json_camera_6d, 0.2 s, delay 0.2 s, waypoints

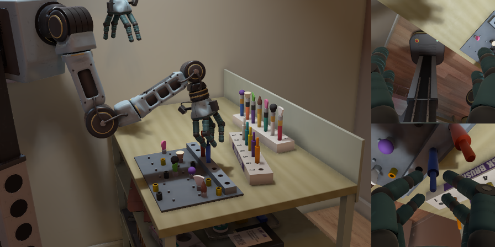R 82 53 1296, 28 94 17, 57 -31 76, 24, tips 19 -20 131, 19 20 131, -19 20 131, -19 -20 131. L -229 -313 1510, 4 94 35, 78 18 -60, 112, tips 19 66 131, 19 -66 131, -19 -66 131, -19 66 131. Base. Camera 610, -5 -94 -35
{"right": {"position": [0.082, 0.053, 1.296], "rotation": [-0.773, 0.116, 0.624, 0.569, -0.307, 0.763], "gripper": 0.024, "thumb": [0.019, -0.020, 0.131], "index": [0.019, 0.020, 0.131], "middle": [-0.019, 0.020, 0.131], "ring": [-0.019, -0.020, 0.131]}, "left": {"position": [-0.229, -0.313, 1.510], "rotation": [0.624, -0.296, 0.723, 0.780, 0.185, -0.597], "gripper": 0.112, "thumb": [0.019, 0.066, 0.131], "index": [0.019, -0.066, 0.131], "middle": [-0.019, -0.066, 0.131], "ring": [-0.019, 0.066, 0.131]}, "base": [0.000, 0.000, 0.000]}

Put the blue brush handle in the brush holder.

{"right": {"position": [0.082, 0.065, 1.301], "rotation": [-0.772, 0.129, 0.622, 0.565, -0.310, 0.765], "gripper": 0.025, "thumb": [0.019, -0.021, 0.131], "index": [0.019, 0.021, 0.131], "middle": [-0.019, 0.020, 0.131], "ring": [-0.019, -0.020, 0.131]}, "left": {"position": [-0.229, -0.313, 1.509], "rotation": [0.623, -0.297, 0.723, 0.781, 0.183, -0.597], "gripper": 0.112, "thumb": [0.019, 0.066, 0.131], "index": [0.019, -0.066, 0.131], "middle": [-0.019, -0.066, 0.131], "ring": [-0.019, 0.066, 0.131]}, "base": [0.000, 0.000, 0.000]}
